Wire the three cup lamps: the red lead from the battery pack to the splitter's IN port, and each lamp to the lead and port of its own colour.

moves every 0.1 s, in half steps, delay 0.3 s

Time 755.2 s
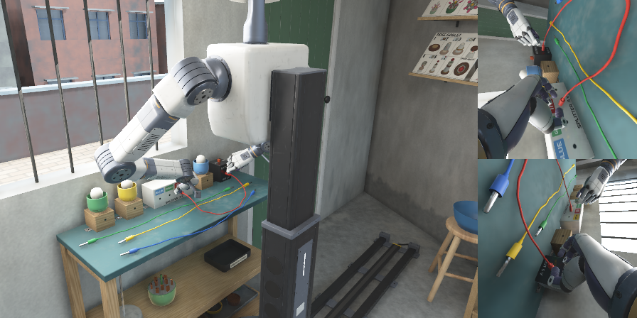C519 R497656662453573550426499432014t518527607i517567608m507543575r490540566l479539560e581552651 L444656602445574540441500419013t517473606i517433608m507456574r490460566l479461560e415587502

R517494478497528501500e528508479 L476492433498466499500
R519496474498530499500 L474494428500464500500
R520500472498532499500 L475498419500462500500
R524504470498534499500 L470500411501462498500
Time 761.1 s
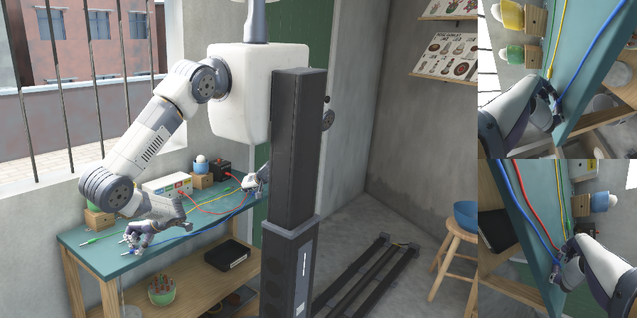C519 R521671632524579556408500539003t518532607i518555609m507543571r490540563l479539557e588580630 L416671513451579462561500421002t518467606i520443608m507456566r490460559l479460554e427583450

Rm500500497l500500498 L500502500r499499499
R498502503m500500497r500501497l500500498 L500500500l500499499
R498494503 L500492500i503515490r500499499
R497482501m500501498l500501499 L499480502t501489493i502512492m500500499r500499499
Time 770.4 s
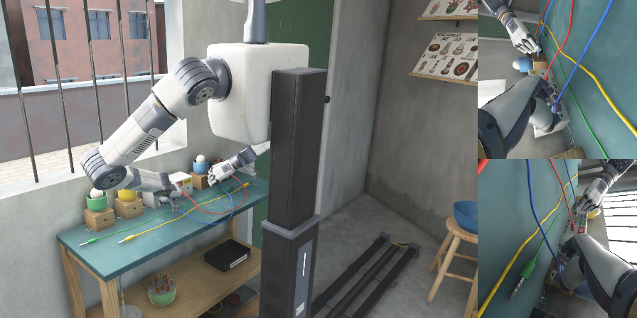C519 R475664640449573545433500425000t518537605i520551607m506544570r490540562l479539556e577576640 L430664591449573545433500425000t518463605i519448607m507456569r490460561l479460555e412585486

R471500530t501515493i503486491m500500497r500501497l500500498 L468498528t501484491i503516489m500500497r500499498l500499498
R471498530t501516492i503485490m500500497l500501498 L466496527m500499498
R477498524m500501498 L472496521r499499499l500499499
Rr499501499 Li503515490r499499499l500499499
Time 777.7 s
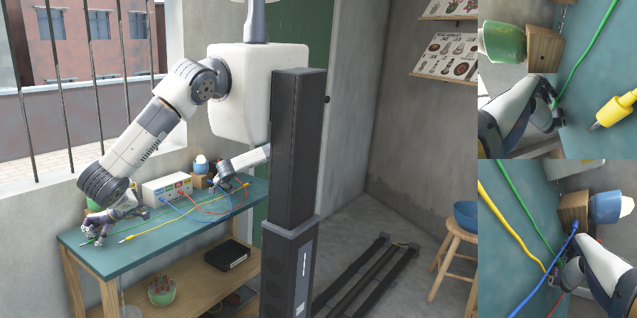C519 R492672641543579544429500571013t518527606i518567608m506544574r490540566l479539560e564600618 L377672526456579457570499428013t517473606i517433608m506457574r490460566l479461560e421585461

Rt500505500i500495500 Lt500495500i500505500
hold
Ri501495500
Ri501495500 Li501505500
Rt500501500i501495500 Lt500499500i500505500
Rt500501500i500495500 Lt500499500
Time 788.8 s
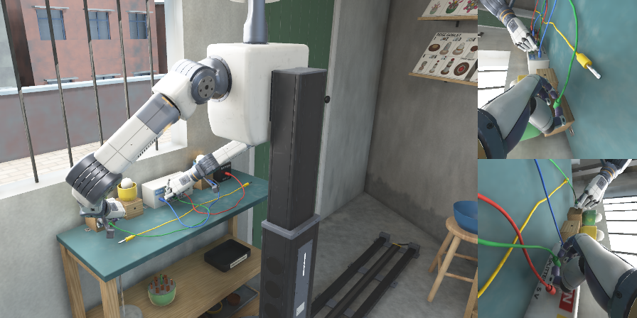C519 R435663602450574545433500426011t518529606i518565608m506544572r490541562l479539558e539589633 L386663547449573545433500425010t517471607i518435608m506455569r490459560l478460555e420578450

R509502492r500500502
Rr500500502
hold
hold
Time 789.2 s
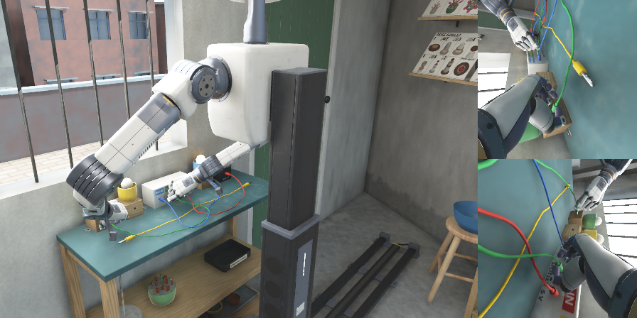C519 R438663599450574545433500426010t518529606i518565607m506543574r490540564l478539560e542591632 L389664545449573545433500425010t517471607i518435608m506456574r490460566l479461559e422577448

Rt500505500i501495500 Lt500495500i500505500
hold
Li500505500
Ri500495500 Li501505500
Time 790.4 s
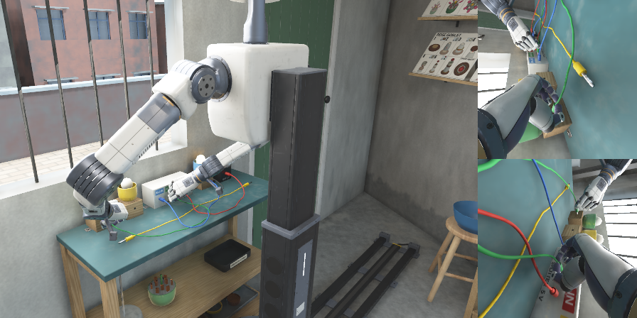C519 R438664599450574545433500426000t518536607i519554608m506543574r490540566l478539560e542591632 L389664545449573545433500425000t518464607i519446609m506456574r490460566l479461559e422577448

R499500502m500500497l501500497 Lm500500497r500500497l501499498
R494500506t501511494i502489493m500500497r500500497 L495500504i500508496m500500497l501499498
R487500511t501509496i502491495m500500497r500500497l501500497 L490500510m500500497r500500497l500500498
R481500517t501511495i502490494m500500497 L485500514m500500497r500500497l500500498
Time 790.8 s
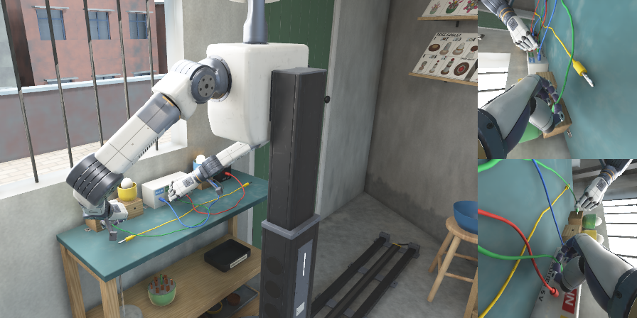C519 R438664599450574545433500426000t517536606i519553608m507543572r490540564l479539558e542591632 L389664545449573545433500425000t518464606i520447608m506456570r490460562l479461556e422577448

R478500518t501512494i501489493m500500497r500500497l500500498 L479498516t501491496i502509495m500500497l500500498
R479500520t501513493i501488492m500500497l500500498 L477498517t501489495i502510494m500500497r500499498l500499498
R476500526t501515492i503486491m500500497r500501497l500500498 L472498521t501488494i503511493m500500497r500499498l500499498
R471498530502500501500t501516492i503485490m500500497l500501498 L471500523t501486493i503513492m500499498
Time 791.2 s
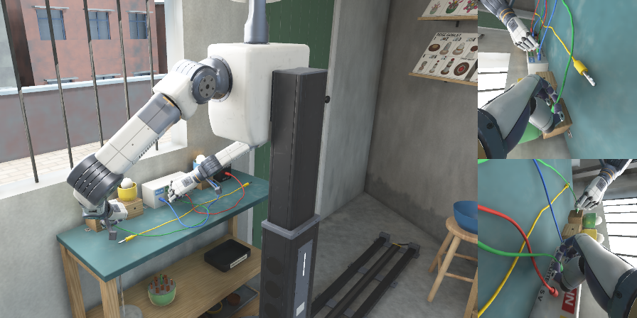C519 R437664600450574545433500425000t518537606i519553608m507543568r490540561l479539555e541591632 L389664546450574545433500426000t518464605i519447607m506456567r490460559l479460553e421577449

R471498527t501516491r500501498 L472500521t501485492i503514491r499499499l500499499
R478498522m500501498r500501498l500501499 L477498517t501484492i503515491m500499499
Ri503485490l500501499 Lr500498499
hold
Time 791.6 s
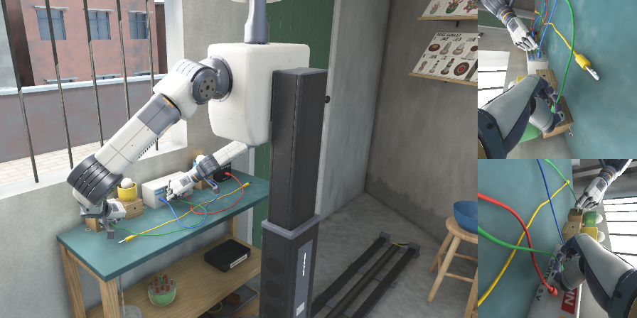C519 R435664602450574545434500425000t519537605i520552607m507544565r490541558l479540553e539590633 L386664548450574545433500426000t518463604i519448607m506456563r490459557l478459551e420578451

R483498518t501516492m500501499r499502499l500501499 L480496514
R492498509 L490496506
R503498499 L500496496
R505498499 L503498495
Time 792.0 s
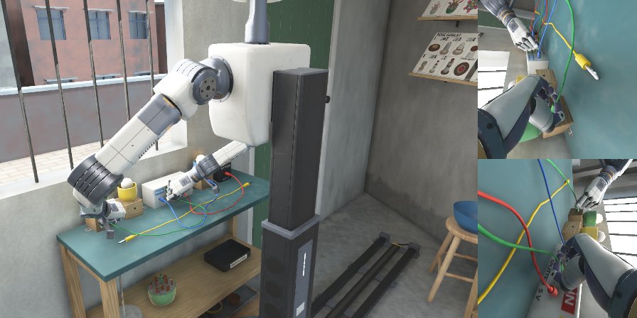C519 R435664602450574545434500425000t519537605i519552607m507545563r490542556l478541552e538590633 L386664548450574545433500426000t519463604i520448607m506455563r490457556l478458551e420578452

R504498498
Rt501512494i502488492 Lt501488494i502512492r499499499
Rt501508496i502492495 Lt500492496i501508495m500500499l500500499
Rt500507497i501492496 Lt500493497
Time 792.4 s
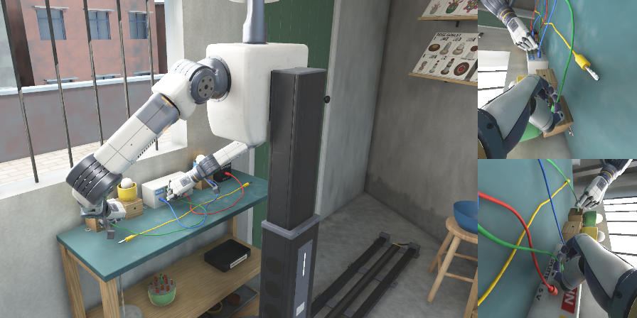C519 R435664602450573545433500425000t518538605i519552608m507545563r490543556l478542551e540590632 L386664547449573545433500425000t518462605i519448608m506455563r490457556l478458551e421578450

hold
Ri502492495
hold
hold
Rt501507497i499493495m500500501r500500501 Lt501494497i502506496m500500502r500501501l500500501
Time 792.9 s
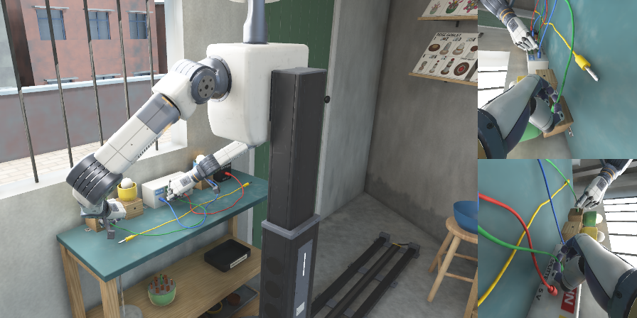C519 R435664601450574545433500425000t518537606i519553608m507545562r490543556l478542551e540590633 L387664547449573545433500425000t518463606i519447608m506455562r490457555l478458550e421578450

Rt500500499i497501498m500499505r500499502l501498502 Lt500500499i500498498m500501506r500500503l501501503
Rt500494500i497510499m500498510r500498505l500499504 Lt500507501i499489500m500503508r500503508l501502507
Rt500491501i498514500m500499508r500498509l501498505 Lt500509501i498487500m500502508r500503510l501502505
Rt500492500i498514500m500501504 Lt500510501i498488500m500500507r500502507
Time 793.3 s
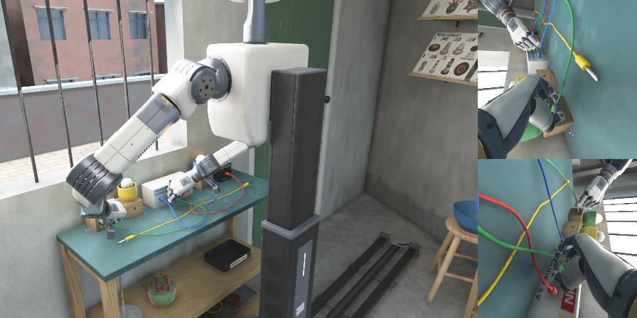C519 R435664601450573545433500425000t518537606i522552608m507545563r490543556l478542551e540590633 L387664547449573545433500425000t518463606i519447608m506455562r490457555l478458550e421578450

Rt500494500i499507500m500500503 L500498500t500505500i499494500r500501503l500500502
Rl500500502 Li499498500r500500501
hold
Ri500499500 Ll500500502
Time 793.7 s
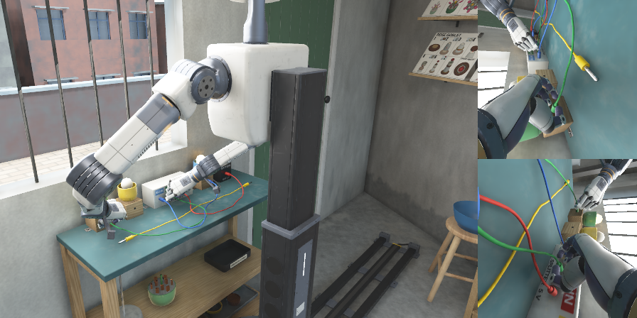C519 R435664601450573545433500425010t517529606i518565608m507544572r490541564l478539556e540590632 L387664547449573545433500425010t518471607i518435608m506458572r490460565l478460556e421578450

Rr500499501l501500502
R508486498 L506486494500498500500
R520462493500504500500e514482520 L515462486500494500500
R538452498500512500500 L525452477500484500500l501501501
R555462513498526499500 L527462476501472498500
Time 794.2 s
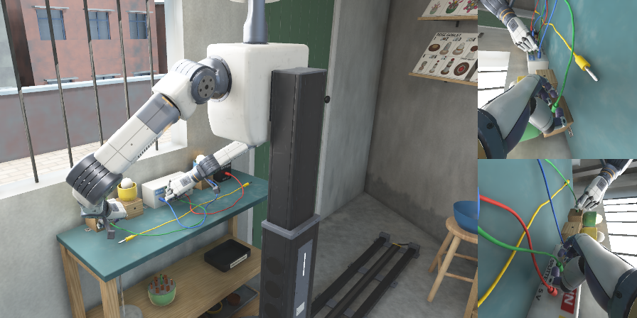C519 R435664601450573545433500425013t518527606i517567607m507543574r490541566l478539558e540590632 L387664547449573545433500425013t518473606i517433608m506457574r490460566l478460559e421578450

R569478528498536499500 L527478476502462497500
R574486535497540501500 L524484479501458498500
R573490537497540501500 L521490480499458497500e491478492
R571492536498540499500 L520494481499460497500e493486496
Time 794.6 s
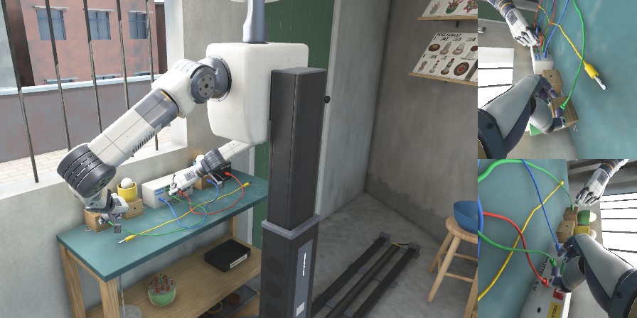C519 R442656602454574549428500431013t518527606i517567607m507543574r490540567l479539559e546588635 L390657543445574540441500419013t518473606i517433608m506457574r490460566l479461560e419570444

R571492536500540500500 L517496482501460498500e502500497
R570492538500540500500 L517498482501460498500
R570496542498540499500 L516500484499458497500
R569498549498540499500e546490492 L515502486499458497500
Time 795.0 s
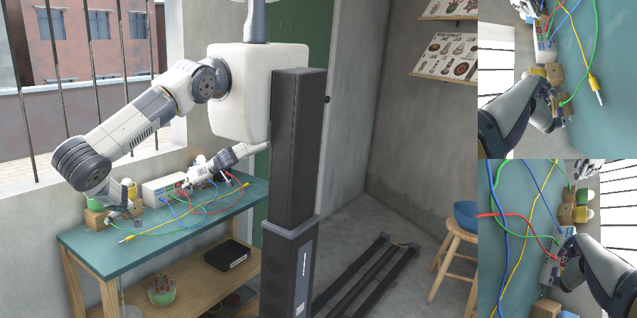C519 R457654609469575558412499453014t518527606i517567607m507543574r490540567l479539559e561590632 L394654538438575523467501406013t518473606i517433608m506457574r490460566l479461560e418565441

R568504555498540499500e541488496 L511504488499460497500
R565508560500540500500e537488496 L509506489500460500500
R563512563500540500500e535488495 L509508489498458499500
R564512562498540499500e532488497 L509510492499458497500
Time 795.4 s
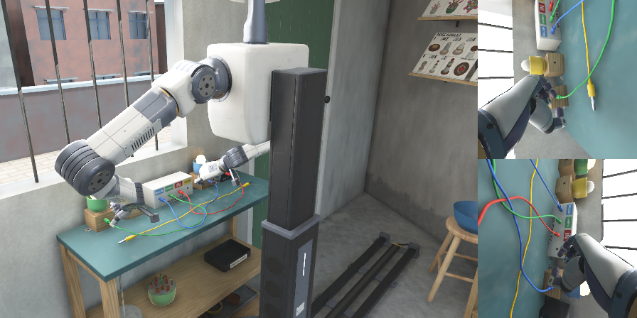C519 R472653618485576563402499479014t518527606i517567607m507543574r490540567l479539559e572589629 L397654534435576505495502400013t518473606i517433608m506457574r490460566l479461560e420568441

R566514565498540499500e531486499 L508510491499458497500
R564514566498540499500e525486500 L507512492501460498500
R565514567498540499500 L505512491500460500500
R564512566498540499500 L504512493499460497500
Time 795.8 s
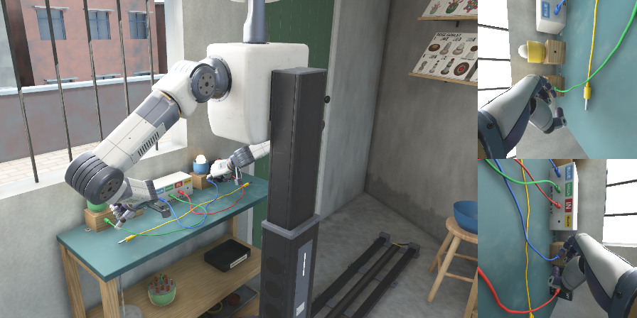C519 R486655630503577564400499506014t518527606i517567607m507543574r490540567l479539559e579587629 L399655531437577487523502403013t518473606i517433608m506457574r490460566l479461560e424575443

R567512568498540499500 L505514491499458497500
R565512567498540499500 L505512491499458497500
R565514567498540499500 L505514491498458499500
R564512566498540499500e509486508 L504512493501460498500
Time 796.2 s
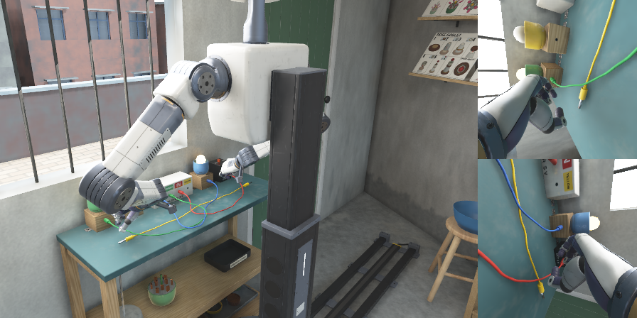C519 R499658643520578559406499533014t518527606i517567607m507543574r490540567l479539559e585584629 L401658529445578471548501412013t518473606i517433608m506457574r490460566l479461560e429583447

R553510553498532499500 L503510495501468498500
R527504529 L502504497500482500500
hold
L500500500
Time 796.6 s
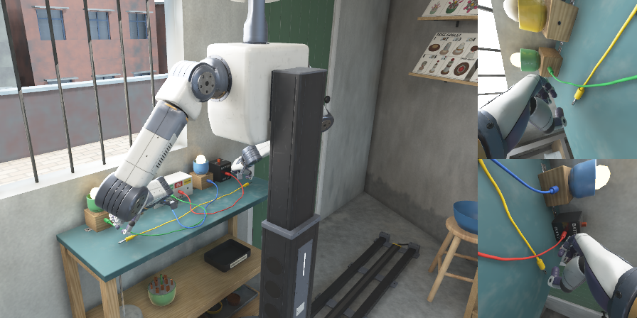C519 R513660656536579550418500557014t518527606i517567607m507543574r490540567l479539559e588581629 L402661527457579456571500430013t518473606i517433608m506457574r490460566l479461560e435591453

hold
hold
hold
hold
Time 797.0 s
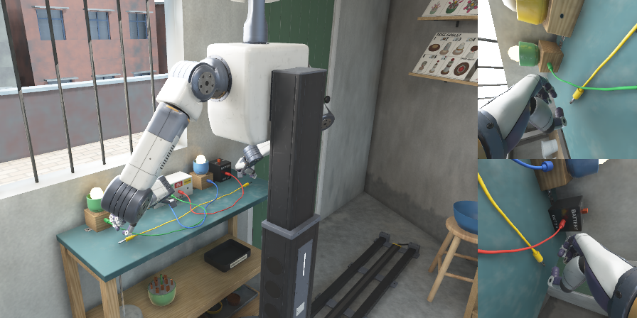C519 R516661659539579547422501563014t518527606i517567607m507543574r490540567l479539559e588580630 L403661526460579453577500436013t518473606i517433608m506457574r490460566l479461560e437593455

R499514497502502501500 L502516501
R500526496502504501500 L502534504500502500500
R499534493 L506544506e504512516
R499532495500504500500 L507540508500502500500
R497532494 L509528512
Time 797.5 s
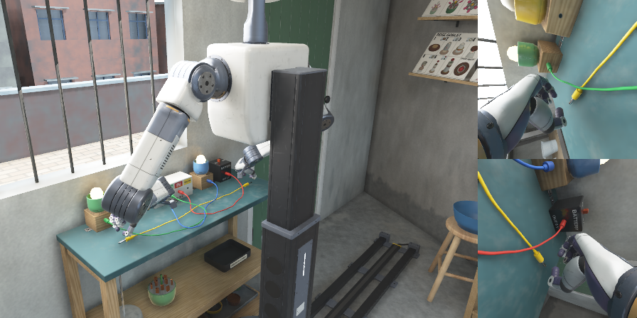C519 R516662659539579548423500564014t518527606i517567607m507543574r490540567l479539559e588580630 L403663526460579453577500436013t518473606i517433608m506457574r490460566l479461560e437593455

R496528491499502502500 L514518515
R494520490 L517508519i500501500
R491514488 L519506520
R492510491 L513506517
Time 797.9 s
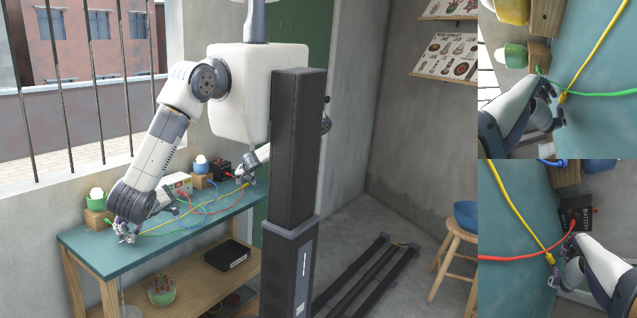C519 R516669658541579547424500565014t518527606i517567607m507543574r490540567l479539559e586585627 L404670528460579453576500435013t518473606i517433608m506457574r490460566l479461560e438596458

R492506493 L509506512
L506504506
R498502496
hold
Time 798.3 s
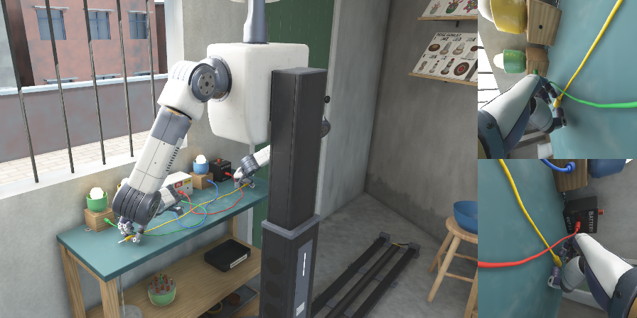C519 R515671656540579546424500566014t518527606i517567607m507543574r490540567l479539559e584587625 L407671532460579453576500435013t518473606i517433608m506457574r490460566l479461560e441598461

L500500500
R500500500i500500501
hold
Rt500504500i500495500 Lt500495500i501505500
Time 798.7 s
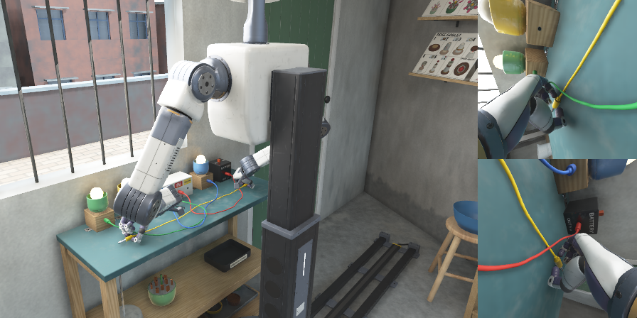C519 R514672655540579546424500566013t518527606i517567607m507543574r490540567l479539559e583588625 L408672532460579453576500435013t518473606i517433608m506457574r490460566l479461560e441599462

hold
Ri501495500 Li501505500
Rt500503500i501495500 Li500505500
Ri501495500 Lt500499500i500505500
Rt500498500i501495500 Lt500502500i501505500
Rt500496500i500495500 Li500501500
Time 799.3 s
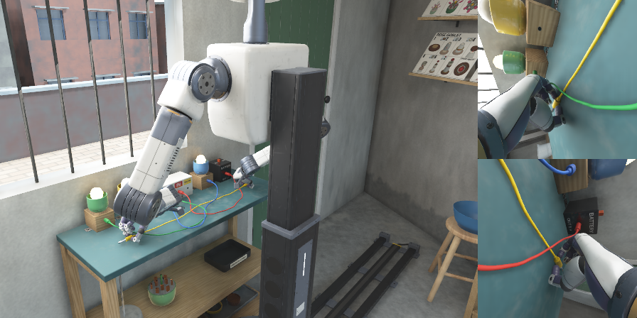C519 R514672655540579546424500566008t518530606i518562608m507543574r490540567l479539559e584588625 L408672532460579453576500435006t518469606i518438608m506457574r490460566l479461560e441599462

Rt500502499i500497498r500500499 Lt500494497i501506496m500500499r500499499l500500499
Rt501511496i501492495m500500498r500500497l500500498 Lt501486494i502512493m500500497r500500497l501500497
Rt502518493i503488492m500500497 Lt502485493i503513492
Rt501513494i502490494m500500497r500500497l501500497 Lt501490495i502510495m500500497r500500497
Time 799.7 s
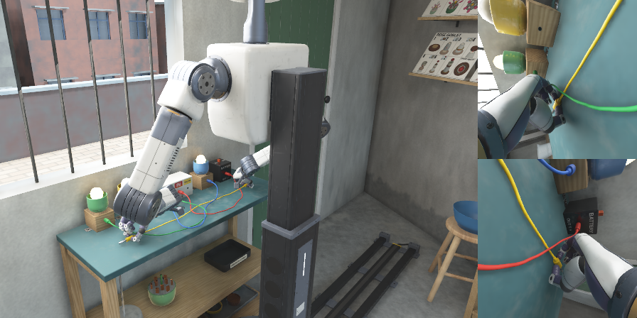C519 R514672655540579546424500566006t518530606i519557608m507543574r490540567l479539559e584588625 L408672532460579454576500435005t518469606i519442608m507457574r490460566l479461560e441599462

Rt502514493i503488493m500500497r500500497 Lt501492496i502508496m500500497r500500497l501500497
Rt502516492i503485492m500500497r500500497l501501498 Lm500500497
Rt502517491i504484490m500500497r500500497l500500498 Lm500500497r500500497
Rt502518490m500500497r500500497l500500498 Lt500491496i501510495m500500497r500500497l500500498
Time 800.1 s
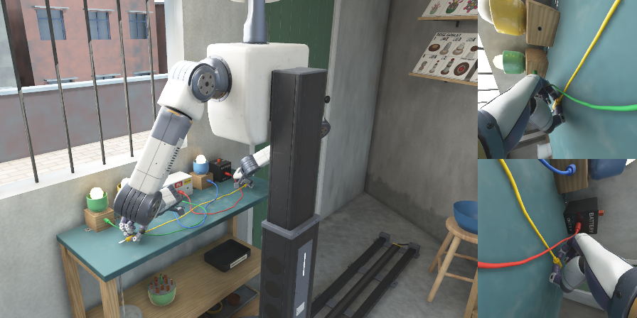C519 R514672655540579546424500565003t518533606i518557608m507543571r490540564l479539557e584588625 L408672532460579454576500435002t518467606i518442608m507456571r490460563l479461557e441599462

Ri504483489m500500497l500500498 L499500502t501488494i502513493m500500497l500500498
R501492503m500500497r500501497l500501498 L499492502t501489495i502512494m500500497r500499497l500500498
R501480503 L499480502t501492496i502509495m500500497l500499498
R499462502t501516491i503484490m500501497r500501498l500501498 L500462500m500499498
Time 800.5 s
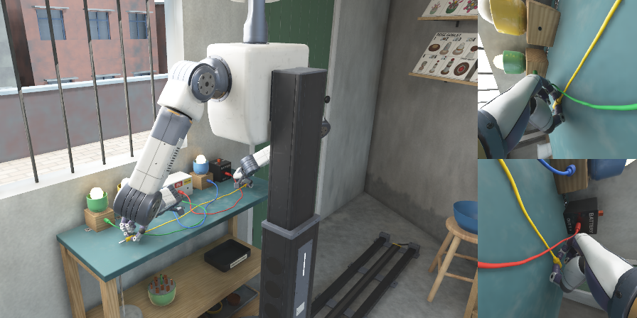C519 R514672655540579546424500565003t518533607i518557608m507544568r490540560l479540555e584588625 L408672532460579454576500435002t518467606i519442608m507456567r490460560l479461554e441599462

R500452500t501512494i503488494r500501498 L501452498t501492496i499509495r500499499l500499499
R500462500t501509495i502491495 L499464497m500499499l500499499
Rm500501499r500501499l500501499 L498484499
Rr500502499 Lr499499499l500499499
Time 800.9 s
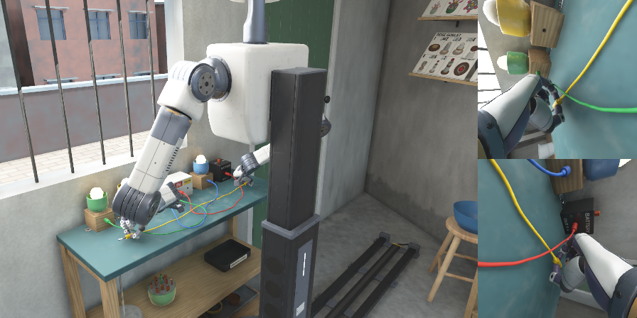C519 R514668655540579546424500565003t518533607i518557608m507544564r490540558l478541552e585586626 L408668532460579454576500435002t517466606i520443608m507456564r490460557l479460552e440598461

L499500502
hold
Lr500498500l500499500
hold
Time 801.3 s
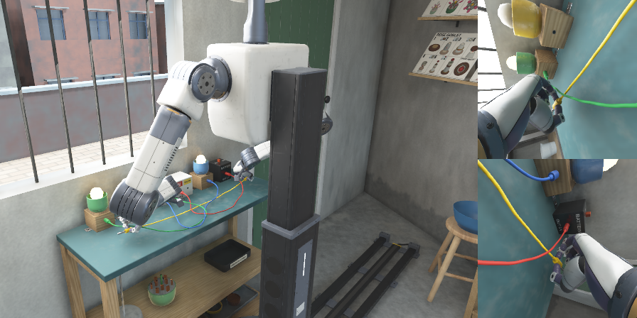C519 R514663655540579546424500565003t517534606i520557609m507545562r490542556l478542551e586584627 L408663532460579454576500435002t517466606i519443608m507455563r490459557l478459551e440597460

hold
R500492496500486500500 L505494503498516499500
R501486489500470500500e522464522 L511486504499530497500
R503480486498460499500 L513480505499538497500
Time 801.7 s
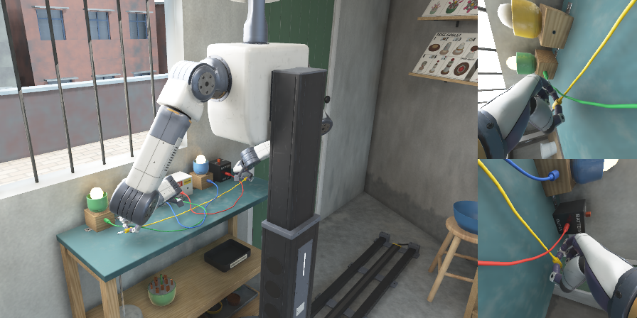C519 R514663655540579546424500565003t518534606i519557609m507545562r490543556l478542551e586584627 L408663532460579453576500435002t517466606i519443608m507455563r490457556l478458551e440597460

R502480485497460501500 L515482506502538497500
R501480487496460500500t500509496i501490494 L515482506502538497500e468464471
R502480485496460500500i501490495 L513482505500538496500
R501480487497460501500i501489494 L510482506499536497500
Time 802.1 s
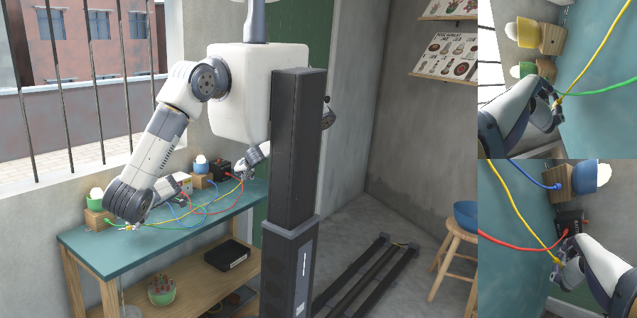C519 R514660654531579553413500550003t518534606i519557609m507545562r490543556l478542551e590579630 L409660533453579461562499422002t517466606i519443608m507455563r490457556l478458551e437594456

R499482486497462501500i502490495 L512484507499536497500
R500482484497462501500 L512484507501538498500
R497482482496460500500i502490494 L511484509502538497500
R493482480496460500500 L510486510502538497500t501491496i502510495
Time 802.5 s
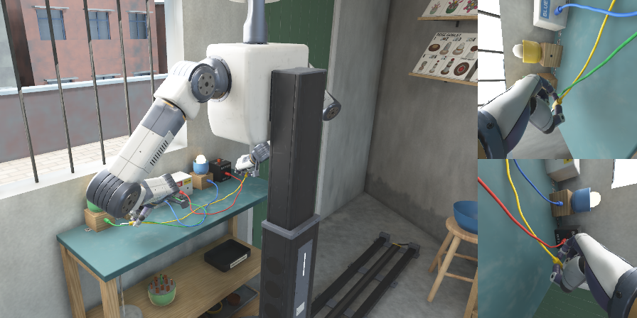C519 R513656651515580558403501524003t517534607i518557609m507545562r490543556l478542551e595570634 L412657535446580474540498409002t518466607i519443608m507455563r490457556l478458551e431587450

R485484478497460501500 L511488513500536496500
R474488469497460501500 L513490514500536496500i501509495
R463494460497460501500 L512490516500538496500
R443500447497464498500 L511494518501538498500
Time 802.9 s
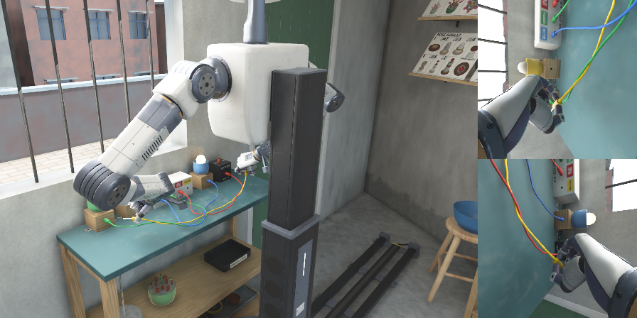C519 R512653647500581558400502498003t517533607i518557609m507545562r490543556l478542551e598561637 L414654538443581489515498401002t518466607i520443609m507455563r490457556l478458551e426580446

R427506438498466499500 L510496519501538498500t502490495i501511494
R415508431497468501500 L509500524500538496500t501491496i501509495
R418510430497470501500e443544511 L507502527500538496500t501490495i501510494
R416510429496470500500 L510508531500536496500t501491496i502509495
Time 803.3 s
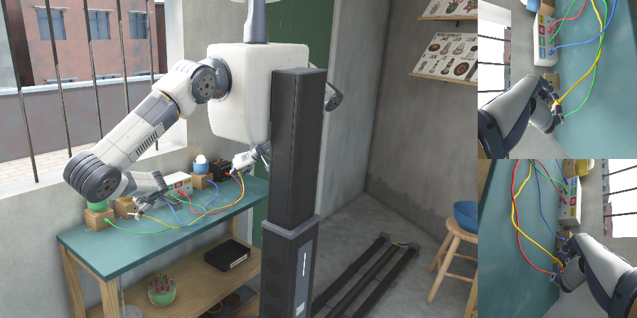C519 R503652638486582555404502472003t517533607i518557609m507545562r490543556l478542551e597560638 L416653542443582504490498401002t517466607i519443609m507455563r490457556l478458551e422574445

R417508432498470499500 L511512534499536497500t501489494i502511493
R417510432497470501500t501511494i502489493 L508514539500538496500t501490495i502510494
R419510436497470501500t502513493i503487492 L504514541500538496500t502488494i503511493
R423516454496472500500t502511494i503489493 L495520545502534497500t502487493i503513492
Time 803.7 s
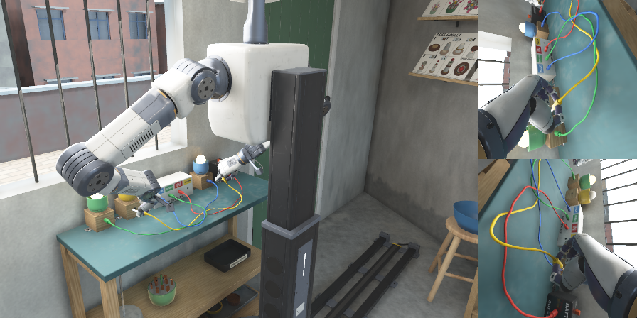C519 R486654624474583549412501452003t517533607i518557609m507545562r490543556l478542551e586570640 L418654548448583518465498406003t517467607i518443609m507455563r490457556l478458551e417571447

R429520475498478499500t502513493i503487492 L486526549501530498500t502485492i502515491
R439526498498484499500t502514492i503486491 L479528545499522497500t502484491i500516489
R450526511498490499500t502515492i500485490 L474524538499514497500t503482490i503518488
R457524519497492501500t504517491i504483488 L472524533501510498500
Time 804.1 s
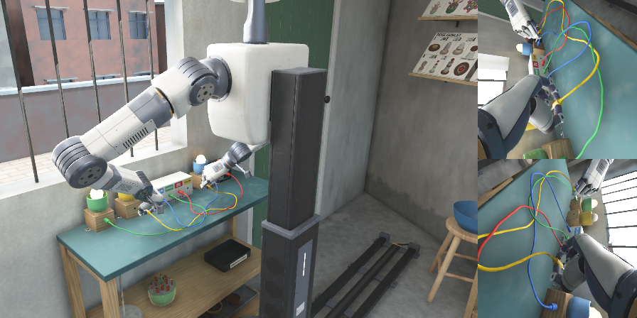C519 R470657613465584543423501436002t517534606i521557609m507545562r490543556l478542551e571577642 L419657556455584530443499418002t517466607i520443609m507455563r490457556l478458551e411570455

R462522518499492502500t503513493i503486491 L474522529500508500500t503486493i502514491r500500499
R475514511t502508496i501490494 L484514521t502491496i501510494
Lt502492496i502509494
L500500500i502509494
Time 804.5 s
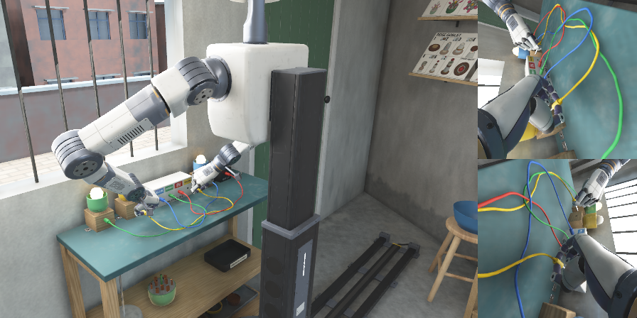C519 R459662615462584539428500431002t516534606i519557609m507545562r490543556l478542551e559578644 L414662564459584535435500424002t517466607i519443609m507455563r490457556l478458551e405569467

Lt501491495
hold
hold
hold
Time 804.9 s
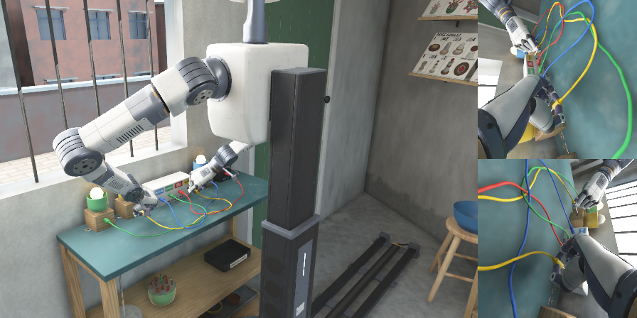C519 R457663616461584539429500429003t517534607i518557609m507545562r490543556l478542551e555578644 L412663566460585535434500425002t518467607i519443609m507455563r490457556l478458551e403569471

R497506501 L499502502
R496510500 L498504503
R491514500 L497506505
R490512501 L496506507
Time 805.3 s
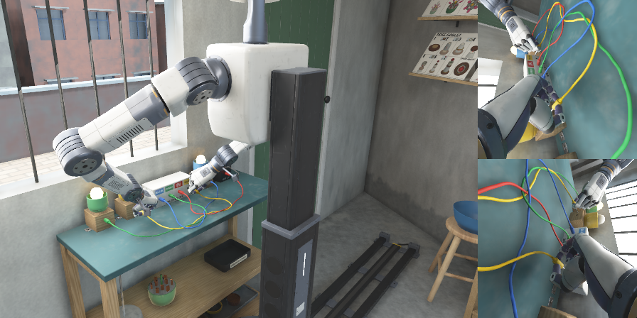C519 R457663616461584539429500430003t517534607i518557609m507545562r490543556l478542551e555578644 L412663566460585535434500425003t518467607i518443609m507455563r490457556l478458551e403569471

R489508507 L492504509
R489502512 L489500512502500501500
R488496514506498506500 L486498513508500507500
R488492514514494512500 L486496513513502514500
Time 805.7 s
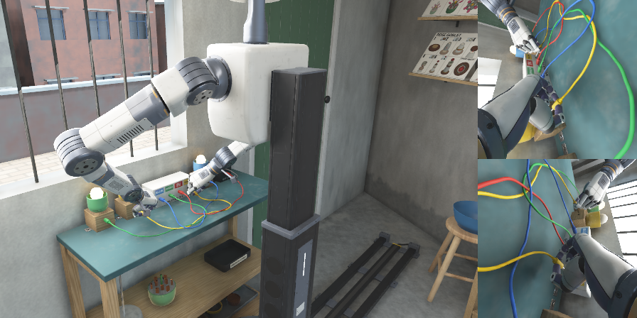C519 R455666616462584539429500430003t517534607i518557609m507545562r490543556l478542551e554580643 L412665567460585535434500425003t518467607i518443609m507455563r490457556l478458551e403569472

R489490515518492517500 L485496510517502519500t500490495i502510494
R488488516517492519500 L483492509519502520500t500491496i502509495
R489490515511494513500t500510495i502489493 L484494507513500514500t500490495i502510494
R490496513506498506500t500511494i503488492 Lt500488494i502512493
